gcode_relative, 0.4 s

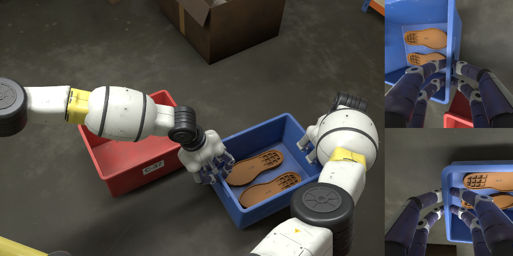R 1055 -633 170, 18 6 -98, -70 71 -8, 0, tips 30 -10 233, 29 12 233, -29 12 233, -29 -10 235. L 848 -302 180, 19 -29 -94, -69 64 -34, 0, tips 29 12 233, 29 -11 234, -29 -12 234, -29 11 233. Camera 184 -454 1340, 57 21 -80, 33 -95 -1

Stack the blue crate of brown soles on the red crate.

T1 G91 G1 X-0.2 Y0.6 Z54.1
T2 G91 G1 X-1.0 Y1.2 Z54.2
